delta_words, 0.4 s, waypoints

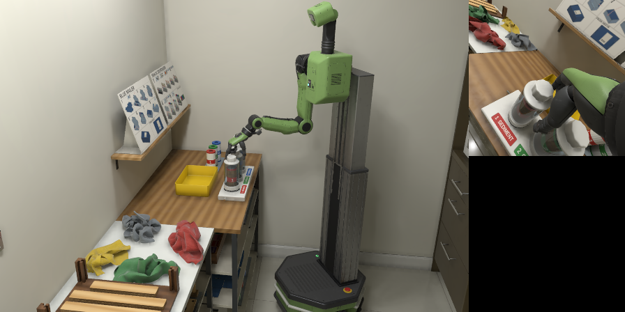R -1 939 2362, -7 100 -6, -96 -8 -25, 54, tips 15 -1 124, 11 93 125, 6 43 74, -10 40 66. Base. Camera 1141, 0 37 93, 100 1 0

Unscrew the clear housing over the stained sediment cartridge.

R right 1 down 8 near 1 tipaway 1 tipright 2 open 3t500500500i503506499m500500499r500500499 B500500501
